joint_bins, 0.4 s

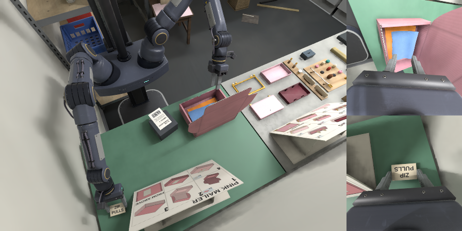R joints -3 72 -34 57 25 20 -16, 740 -316 843, 53 -10 -84, -17 -99 1, 69. L joints 92 31 73 115 143 -33 -100, 430 367 987, 46 -26 -85, 88 0 48, 40. Torso joints 563. Base. Camera 855 -50 1754, -42 17 -89, 42 91 -3

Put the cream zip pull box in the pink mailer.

113 95 129 169 123 124 121 146 128 128 128 128 128 128 128 93 128 128 128 128
